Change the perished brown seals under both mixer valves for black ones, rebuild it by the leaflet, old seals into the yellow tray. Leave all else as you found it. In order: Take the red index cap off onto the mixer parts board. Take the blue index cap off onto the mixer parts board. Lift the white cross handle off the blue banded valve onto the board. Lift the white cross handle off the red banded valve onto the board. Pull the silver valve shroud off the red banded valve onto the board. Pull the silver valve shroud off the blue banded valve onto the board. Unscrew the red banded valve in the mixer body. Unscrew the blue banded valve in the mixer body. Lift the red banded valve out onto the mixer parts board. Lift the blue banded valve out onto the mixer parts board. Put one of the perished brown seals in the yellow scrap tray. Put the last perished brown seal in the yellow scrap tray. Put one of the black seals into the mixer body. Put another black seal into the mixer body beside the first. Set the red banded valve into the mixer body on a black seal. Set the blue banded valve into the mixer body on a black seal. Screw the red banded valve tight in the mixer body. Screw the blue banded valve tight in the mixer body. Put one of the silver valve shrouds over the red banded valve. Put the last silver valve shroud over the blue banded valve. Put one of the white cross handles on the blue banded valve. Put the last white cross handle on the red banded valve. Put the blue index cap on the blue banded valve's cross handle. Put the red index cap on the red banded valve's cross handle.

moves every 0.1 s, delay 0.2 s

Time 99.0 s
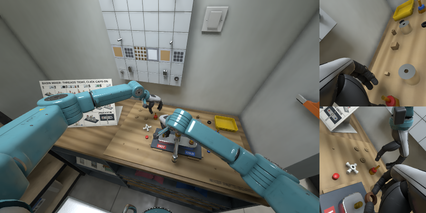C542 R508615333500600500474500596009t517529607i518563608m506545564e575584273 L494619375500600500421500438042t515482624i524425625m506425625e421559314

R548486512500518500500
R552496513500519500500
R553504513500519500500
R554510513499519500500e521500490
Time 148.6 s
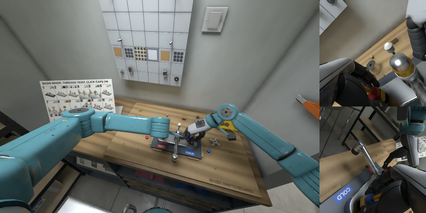C542 R543622323500600500400500507017t515529624i523561625m507562625e602577264 L506622333500600500495500400026t515474625i524433626m507432625e431572312

Li500506500m500505500
Li500501500m500505500
R500500500500511500500 L500500500500511500500m500506499
R501501500500530500500 L500500500500531500500t501494499i499505499m500502499
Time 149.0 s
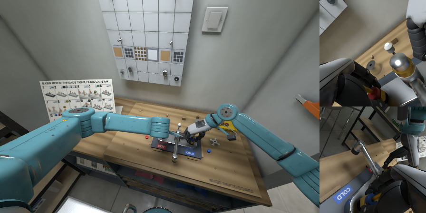C542 R543622323500600500400500507017t515529624i523561625m507562625e602577264 L506622333500600500495500400021t515474625i524439626m507438626e431572312

R501501500500544500500 L500500499500546500500t501487497i499509498m500503498
R500501500500548500500 L501500499500551499500t501483495i498511496m499504497e465477499
R500501500500548500500 L501501499499550499500t501483495i498512496m499506497
R500501499501548500500 L500501498499550500500t502482495i497513496m499507497
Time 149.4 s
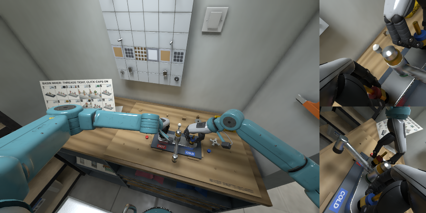C542 R543622323500600500414501551017t515529624i524561625m507562625e607578258 L506622333499600500449500414018t515472625i525438627m507439625e422568311

R500501499501545500500 L500500499499547500500e494470507
R500501500500540501500t502518495i499495499 L499500499499540500500i497514495
R501501500500536500500 L499500500500536500500t504482495
R500501499500535499500 L499500500500536500500
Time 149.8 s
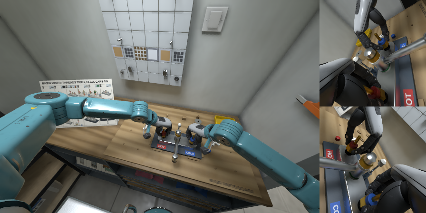C542 R543622323500600500458500591017t514530624i524561624m507563625e606584252 L506622333499600500408499461016t513471624i524439626m506440625e415556313

R500501499500536500500 L499500500500537500500e513512502
R500501500500537500500 L500500500499538500500e518522500
R500501500499540499500 L499500500499542500500
R500501500499544499500t502515496m499490496 L499500500500546500500t502485496i498513496m500506498
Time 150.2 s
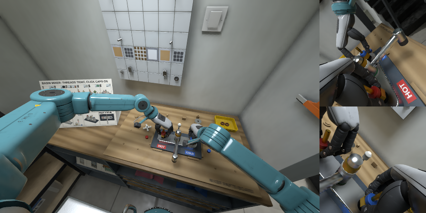C542 R543621323499600501509500600017t515530624i524562625m507563625e596592254 L506622333500600501401500513016t514470624i524438626m506440625e418554314

R499501499500533500500t501506498i500498499m499496498 L499500500500534500500t501494498i499505498m500503499
R499501499500513499500t500500499i500501500m500501500 Lt500501500i500499500m500500499
R500501499500484499500t500499500i500502500e517495498 L499500500500485501500t500501500m500499500
R500501500499460500500t500498500i500502500m501502500 L499500500501460501500t500502500i500499500m500498500
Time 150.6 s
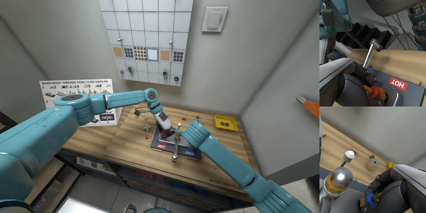C542 R543622323499600501562500578018t515529624i524562625m507563625e581596258 L506622333501600499425501567017t514471624i524437626m506439625e430560316

R500500500499454500500t500498500i500502500m500502500 L499500500501453501500t501502500i500498500m500498500e463490493
R500499500500458500500t500496500i500505500m500505500 L500499500500457500500t501505500i499495500m500497500
R500499500500461501500t500495500i500507500m500506500 L500499500500461499500t501506500i499490499m500493499
R500499500500462501500t500496500i500505500m499504500 L500500499500462499500t500504500i499491498
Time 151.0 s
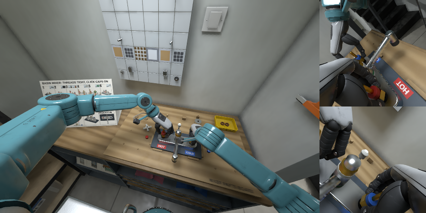C542 R543622324501600500515500599023t515527624i524565625m507566625e593593255 L506622333499600500402499522023t514473624i525435627m506435625e421559314

R500499500500462501500t500498500m499502500 L501499498500463499500i500497499e489505495
R501500500500462501500 L501499498500463499500m501499501
R501499501500457501500 L501500500500458499500i500503500
R500499501500452500500e513473513 L501499501500453499500
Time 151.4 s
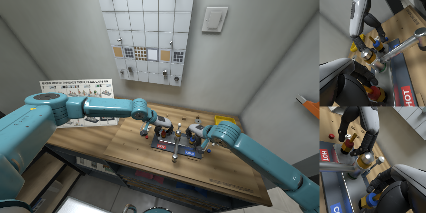C542 R543622323501600500461501592032t515523624i524570625m506570625e604586252 L506622333499600500406499467035t515478624i524427625m506429625e414556312

R500498501500450501500 L501499501501450499500
R501498502500449501500 L501499501501449500500
R500499501500448501500 L501500500500447500500e540521502
R500499501500446501500 L501500500500446500500
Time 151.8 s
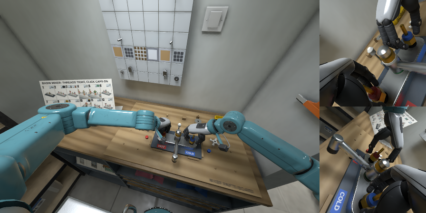C542 R543622323501600500411501545033t515523624i524570625m506570625e609576257 L506622333500600500448500414034t515478624i524429625m507429626e418566311

R499498501500455501500 L500500499500455501500
R499498501500476500500 L500500499500476502500
L500500499
R500500499500499500500
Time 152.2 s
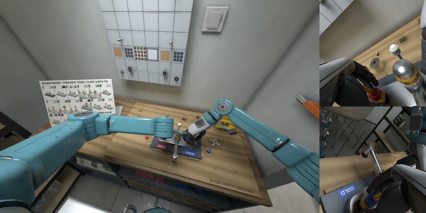C542 R543622323499600500402499479033t515523624i524570625m506570625e599572269 L506622333501600500514499401033t515478624i524429625m507429626e434575310

Rt500505500i500496500m500495500 L500501499500500500500t500495500i500504500m500506500
L500501500
Ri500496500 L500500500t500495500i500504500m500506499
Rt500504500i500496500m500495500 Lt500495500i500504500m500506499
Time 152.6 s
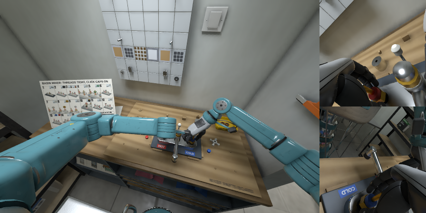C542 R543621323499600500403500476031t515523624i524570625m506570625e598572270 L506622333500600500517500401032t515477624i524430625m507430626e437575310

Ri500496500m500495500 Lt500495500i500504500m500506500
Rt500499500i500496500 Lt501500500i500504500m500502500
Ri500495500m500501500 Lt500501500i500504500m500499500
Ri500495500m500501500 Li500505500
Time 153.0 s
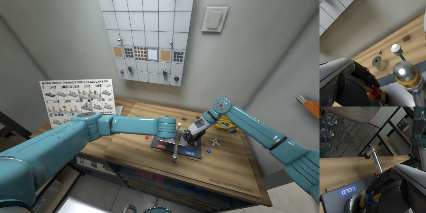C542 R543621323500600500403500476021t515528624i524564625m506563626e598572270 L506621333500600500517500401020t515472625i524436625m507437626e437575310

R501501501500511499500i500497500 L500501500500511500500t500494499i500501500m499504499
R501501501500532499500t500506499i499498499m500496499 L501501500500532500500t501487497i499503499m499507498e471486503
R501501500500548500500t501510498i499497498m500494498 L500500500500548500500t501484496i499505498m499508497
R501500500501553501500t501513497i498495498m500492497 L500500500500553500500t501484495i499507497m500507497
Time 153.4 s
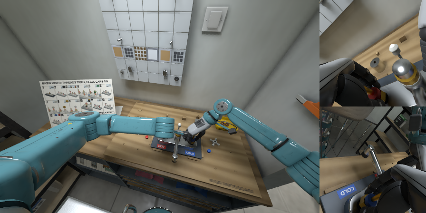C542 R543622323501600500401501489021t515526624i525561626m506564626e599572269 L506622333500600500504500400020t515472625i524437626m506437625e435575310

R500500500501553501500t502514497i498493498m500491497e513521469 L500500500500553500500t501482495i499508497m500509497e462476499
R500500500500554500500t502515495i498492497m499490496e499530473 L500500500499553500500t500482494i499509497
R501499501500552501500t502516495 L500500499499551499500m500509496
R501499501501546501500 L500500500499545499500i498508497m500509496e492472506
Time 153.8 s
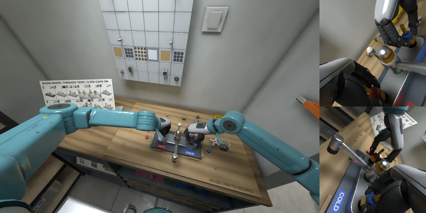C542 R543622323501600500420501560017t515530624i524561625m507563625e608578257 L506622333499600500433499425017t516470624i524438625m506438625e419566311

R501499500501540500500i498491497 L500500500500539499500
R501499500501537500500 L500500500500536500500
R500499500500536500500 L500500501500535500500
R500499500500537500500t501512497i499492498m500492497 L500500501500536500500e514511502
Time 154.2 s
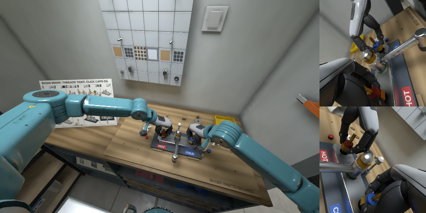C542 R543622323500600500474500596017t515530624i524561625m506562625e603587251 L506622332500600500402500480017t515470624i524437625m506438625e415554313

R501500500500539499500t500510497i499493498m500493497e471510512 L500500501500539500500e519521501
R501500500500545499500t501512497i499492498m500492497 L500500500500546500500
R500500500500547500500t500509498i499494499m500494498 L500500500500547500500t499488496i499506498m500507497
R500499500500530500500t500503500i499499500m500499500 L500500500500531500500t500497499i500502499m500502499
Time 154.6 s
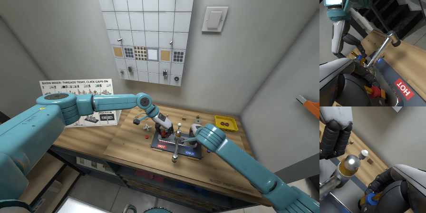C542 R543622323500600500522500598017t515530624i524562625m506562625e592594254 L506622333500600500404500527017t516470624i524437625m506438625e420558314

R500500499500506499500t500500499i500501500m500501500 L500500500500507500500t500501500i500499500m500499500
R500500500500477499500t501499500i500502500m500502500e524493494 L500500500500477501500t500501500i500499500m500498500
R500500500500456500500t500499500i500502500m500502500 L500500500500457501500t499502500i500498500m500498500
R500500499500452500500t500498500i500503500m500503500 L499500499500454500500t500502500i500498500m500497500
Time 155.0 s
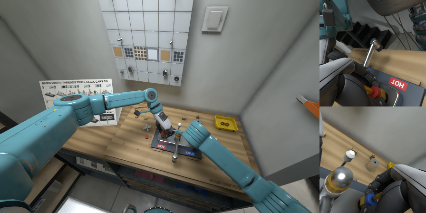C542 R543622323500600501560500580019t515529624i524562626m506563626e581597258 L506622333501600500424501564019t517471624i524436625m506438625e430561316

R500500499500456500500t500495500i500507500m500507500 L500500499500457500500t500505500i500494500m500493500
R500499500500459501500t500494500 L500500499500460500500i500495500m500493500
R500499500499460501500t500497500i499505500m501504500 L500500499500461499500t499503500m500495500
R501500500500461501500 L500500499500462499500
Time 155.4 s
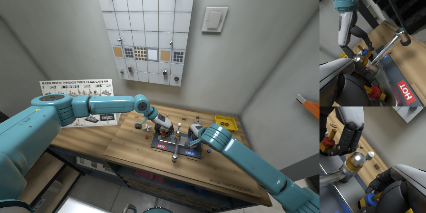C542 R543622323501600500494500600028t515525624i525567626m506568626e597591253 L506622333499600500400499500028t516475624i524432625m506432625e417558313

R500500500500459501500 L500500499499460500500
R500500500500454501500 L501499501500454500500
R500499501500450501500 L501499502501450499500
R500499501500448501500 L501499501501448499500
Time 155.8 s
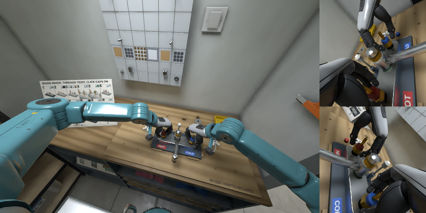C542 R543622323501600500439501579033t515523624i524571626m507571626e607584252 L506622332499600499417499445032t515477624i524429625m506429625e414561311

R500499501500447501500 L500500501500446500500
R500499501500445501500 L500500501500445501500e546521501
R499499500500449501500 L500500500500450501500
R499499500500469500500 L500500499501469501500
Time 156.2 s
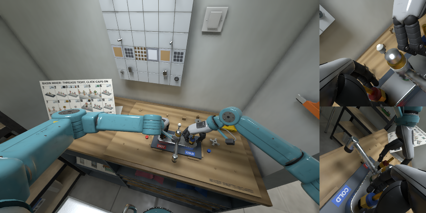C542 R543622323500600500401500514033t515523624i524571626m507571626e605576261 L506622333501600499479499402032t515477624i524429625m506429625e424572310

R499499500
hold
R500500500500500500500
hold
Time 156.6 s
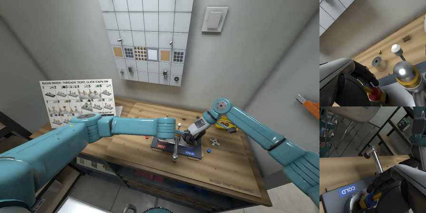C542 R543622323500600500403500477033t515523624i524571626m507571626e598573270 L506622333501600500516500401032t515477624i524429625m506429625e436577310

hold
Rt500503501i500496500m500496500 Lt500496500i500502500m500504500
Rt500505501i500494500m500494500 Lt500495500i500503500m500505500
Rt500505500i500494500 Lt500495500m500505500
Rt500506500i500494500m500494500 Lt500496500i500503501m500505500
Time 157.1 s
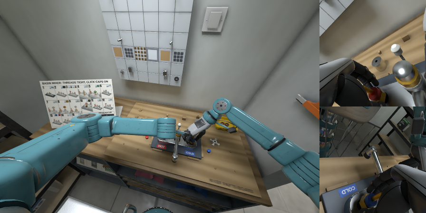C542 R543622323500600500403500477033t515523624i524571626m507571626e597573270 L506622333500600500516500401032t515477624i524429625m506429625e437577310

Rt500506500i500494500m500494500 Lt500499500i500503500m500505500
Rt500502500i500494500m500497500 Lt500501500i500504500m500505500
Rt500505499i500497499m500497499 Li500506500m500506500
Rt501512496i499495498m499495497 Lm500500499
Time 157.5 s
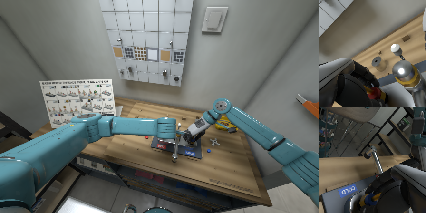C542 R543622323500600500403500477020t516528625i524563626m507564626e597573270 L506622333500600500516500401022t515472624i524433626m506436626e437577310

Rt501519494i498492497m499491496 Li500505500
Rt501519494i498491497m499491496 Lt500495499i499502499m500504498
Rt501519494i498489497m500490496 Lt501489497i499504498m500508498
Lt501486497i498506498m500509498
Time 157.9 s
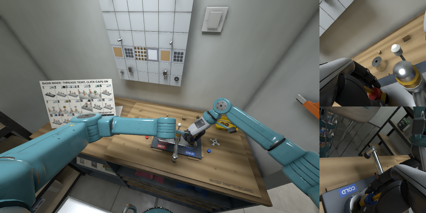C542 R543622323500600500403500477017t516530624i524562626m506563626e597573270 L506622333500600500516500401021t515474624i524438626m506437625e437577310

R500500500500505500500 L500500499499505500500i499506498
R500500500500525500500 L500500500499525500500t501488497
R500500500500545499500 L500501500500545500500m499508497e460482503
R500500500500553500500 L500501499500553500500t501487496i499507498
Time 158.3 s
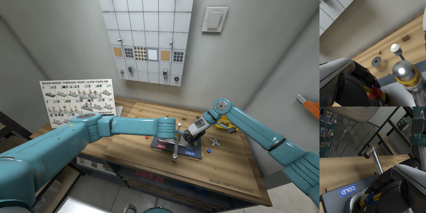C542 R543622323500600500402500479017t515530624i524561626m506562625e598574269 L506622333500600500513500401018t515471624i524438625m507439626e436576310

R500501500500553501500e518514470 L500501499500553500500t501484495i499508497m499509496
R501500500500553501500e506521474 L500501499500553500500t500483495m500510496
R501500500500553500500 L500501499499553500500t500484495e479469504
R500500500501548500500 L500501499499547499500
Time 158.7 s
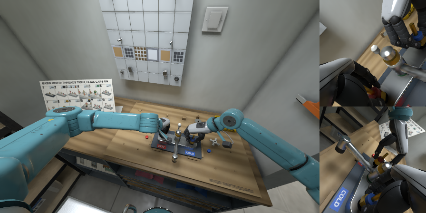C542 R543622323501600500412501548017t514530624i524561626m506562625e608578257 L506622333499600500445500416017t516471624i524438625m506439625e419568310

R500500500501542500500 L499501500499541499500
R501500500500538500500t504519494i498490496 L499501500499537500500
R501500500500537500500 L499501500500536500500
R500500500500537500500 L500501500500537500500
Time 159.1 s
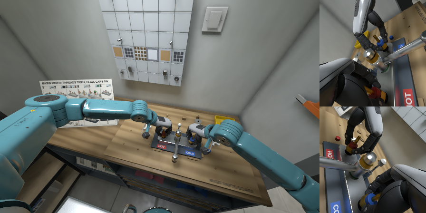C542 R543622323500600500464500593017t514530624i524561626m506562625e604587252 L506622333500600500404500471016t516470624i525439625m506439626e414557312

R500500500500538500500e472511512 L500501500500538501500
R500501500500544500500 L500501500500545500500
R500500500500549499500t502515495i498491497m500492497 L500501500500549500500t499487496i498506498m500509496
R500500500499535499500t500506498i499497499m500497499 L500500500500535500500t500495499i499502500m500503499
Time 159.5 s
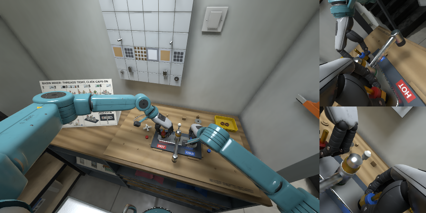C542 R543622323499600500512500599016t515530624i524562626m506562625e594593254 L506622333500600500402500518016t516470624i525438625m506439626e420557314

R500500500500512500500t499500500i500501500m500501500 L500500500500512500500t500501500i500499500m500499500
R500500500500482500500t500499500i500502500m500502500e519494496 L499501500500483501500t500501500
R500500500500458499500t500499500i500502500m500502500 L499501500500459501500t499502500i500499500m500498500
R500500500500453500500t500498500i500502500m500502500 L499501500500453501500t500502500i500498500m500498500
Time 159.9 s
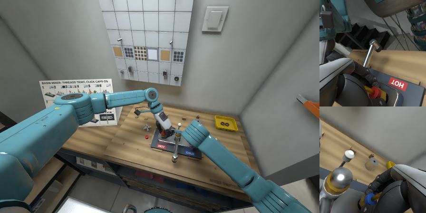C542 R543622323500600500562500578018t515529624i524562626m506563625e581596258 L506622333501600500425501566018t517471624i525437625m506439626e431560316

R500500500500457500500t500496500i500506500m500505500 L500500500500458500500t500505500i500495500m500494500
R500500500500461500500t500494500i500507500m500506500 L500499500500461499500i500493500m500491499
R500500500500462501500t500496500m500505500 L500499500500462499500t499503500i499495500
R500499500500462501500 L500499499500463500500m500497499
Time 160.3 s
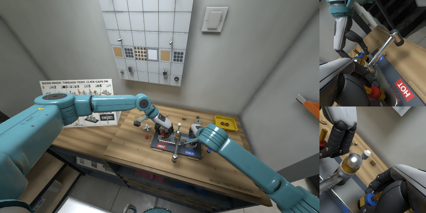C542 R543622323501600500507500600024t516526625i524565626m506566626e596592254 L506622333499600500401499513024t516474624i525435625m506435626e418557314

R500499500500461501500 L501500499500463500500
R500500501499457501500 L501500500500458500500
R500500501499452501500e512473514 L501500501500452499500
R500499501500450501500 L501499502501448499500
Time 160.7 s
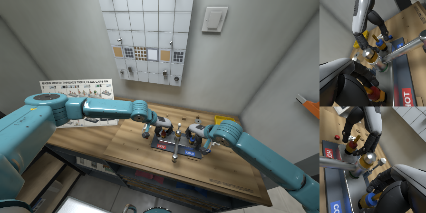C542 R543622323501600500453500588033t515522625i524571626m506571626e606584252 L506622332499600499409499459033t516477624i524430625m506428625e414558312

R501499501500449501500 L500499501501448500500
R500499501500447501500 L500500500501447500500
R500499501500446501500 L500500500500445501500e548521501
R499499500500457501500 L500500500500457501500
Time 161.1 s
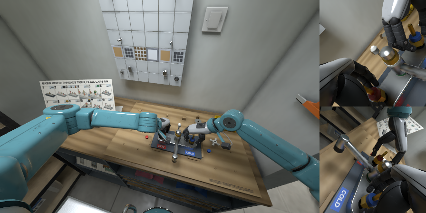C542 R543622323501600500406501535033t515522625i524571626m506571626e607576260 L506622333501600499460500409033t515477624i524430625m506429625e422568311

R499499500500478500500 L500500499500478501500
hold
hold
Rt500507500i500494500m500494500 Lt500495500i500504500m500504500
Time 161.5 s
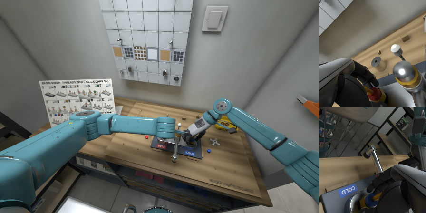C542 R543622323500600500403500477033t515522625i524571626m506571626e598572270 L506622333501600500517500402033t515477624i524430625m506429625e436575310

R500500501
Ri500493500m500494500 Li500504500m500504500
Rt500505500i499493500m500494500 Lt500496500i500504500m500504500
Rt499500500i500493500m500494500 Li500504500m500504500
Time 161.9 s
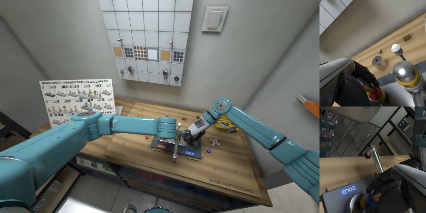C542 R543622323500600500403500476025t516527625i524567626m506567626e598572270 L506622333501600500518500402027t515474624i524432625m506431625e437575311

Ri500493499m500499499 Lt500497500i500504500m500504500
Rt500506498i499497498m500497498 Lt500501500i500499500m500504500
Rt501515496i499495498m500495497 Li500499500m500504500
Rt502519494i498494497m500492497 Lt500497500i500502500m500501500
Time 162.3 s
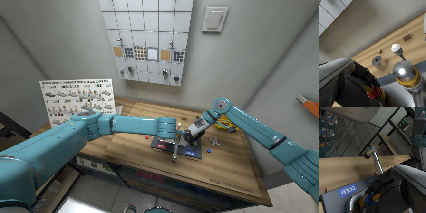C542 R543622323500600500403500476020t515527625i525561626m506563626e598572270 L506622333500600500518500402020t516471624i524436626m506436625e437575311

Rt501514496i499494498m500493498 Lt500490498i499506499m500503499
Ri498493498 Lt501489497i499507498m500503498
Lt500491497i499505498
R500500500500512500500m499493497 L501500501500513500500t501490497i499506498m500504498
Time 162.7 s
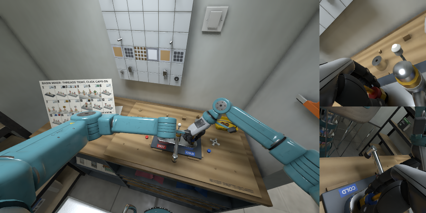C542 R543622323500600500403500476017t516530624i524562625m507563625e598572270 L506622333500600500518500402019t515471624i524436626m506437625e437575311

R500500500500534500500 L501500501500535500500t501488497i499507498m500505498e470486503
R501500500500550500500 L500500500500549500500
R500501500500553501500t501514496i499493498 L500500500500553500500t502486496m500505498e456477499
R500501500500553501500t501517495i499492497m500492497e510522470 L500500500500554499500t502484495i499508498m499507498
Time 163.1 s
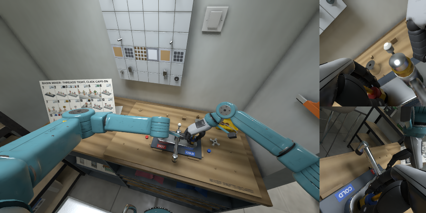C542 R543622323501600500400501499017t516530624i524561625m506563625e602574266 L506622333500600499495499400018t515470624i524437625m506438624e431572311

R500500500500553500500t502519494i499491497m500491496e497531473 L500501500500554499500t502483495
R500500500500551500500 L500501500499551499500e484469504
R500500500501544500500 L500500500499544500500m500507497
R501500500501538500500 L500500500500538500500t501484495
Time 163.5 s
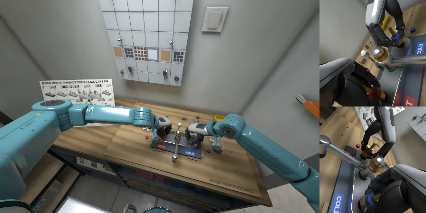C542 R543622323501600499435501576017t515530624i524561625m506563625e607582254 L506622333499600500419499441016t516469624i524438625m505438625e416562311

R500500500500536500500 L500501500500535499500
R500500500500536500500 L500501501500535499500
R500500500500536500500 L501500501500536500500e514511503
R500500500500537500500e472511511 L501500500500538500500e519521501
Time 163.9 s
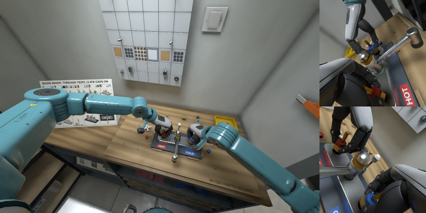C542 R543622323500600500480500598016t515530624i525561625m506563625e601590251 L506622333500600500401500487016t516469624i524438625m505438625e416553314

R500501500499544500500 L500501500500545500500
R500500500499547500500t502514496i498493498m500493497e457508517 L500500499500548500500t499488496i498506498m500505498
R500500500500532499500t501505499i499498499m500498499 L501500499500533500500t499496499i499502499m500502499
R500500500500509499500t500499500i500501500m500501500 L501500499500510500500t500501500i500499500m500499500
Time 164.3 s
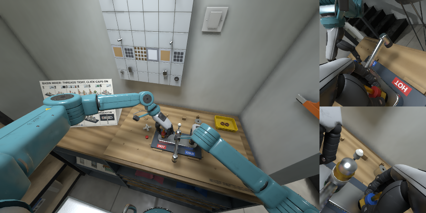C542 R543622324499600500546500589016t515530624i525561625m506563625e588596255 L506622333500600500414500551016t517469624i525437625m505438624e424559315

R500500500499480499500t500499500i500502500m500501500 L500500500500480501500t500501500
R500501500499458499500t500498500i500502500m500502500 L500501500500458501500t500501500i500498500m500498500
R500501499500453500500t500498500i500502500m500502500e544486487 L499501500500454501500t500502500i500498500m500497500
R500500499500458501500t500495500i500507500m500506500 L499500499500458500500t500505500i500494500m500494500
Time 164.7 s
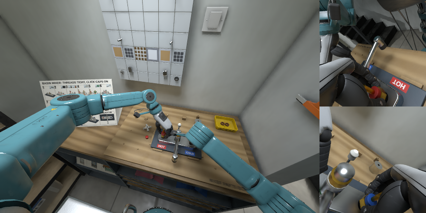C542 R543622324500600500552500586020t515528624i525563625m506564625e584596257 L506622333500600500418500557020t517472624i525436625m505437625e428560316

R500500500500461501500t500494500i500507500 L500500499500462499500t499506500m501494500
R500500500500462500500t500497500i499506500m500504500 L500500499500463499500t499504500m501495501
R500500500500462500500m500502500 L500500499500463500500t499502500i499498500
R501500500500461501500 L501499499500462500500t499500500
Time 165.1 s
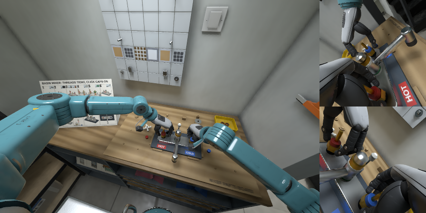C542 R543622323501600500484500599032t515523625i525569625m506569625e599590252 L506622333500600500400500490031t517477624i525430625m506431625e416557313

R501500500499457501500 L500500500500457500500
R500500500499452501500 L500500501500451499500t499500500
R500500501500449501500 L501499502501447499500
R501499501500447501500 L501499502501446500500
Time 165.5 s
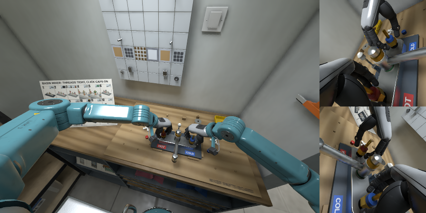C542 R543622323501600500430501572033t515523624i524571625m506571625e607582253 L506622332499600499423499436033t516477624i524429625m506430625e414561311

R500499501500446500500 L500500501500445500500e544522502
R499499501500446500500 L500501500500445501500
R499499500499460501500 L500500500500460501500
R499499500499482501500 L500500499500482501500
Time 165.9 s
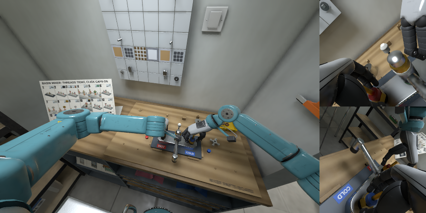C542 R543622323501600501401501512033t515523624i524571625m506571625e604576263 L506622333501600499482500402033t515477624i524429625m506430625e427572311

hold
L500501499
hold
hold
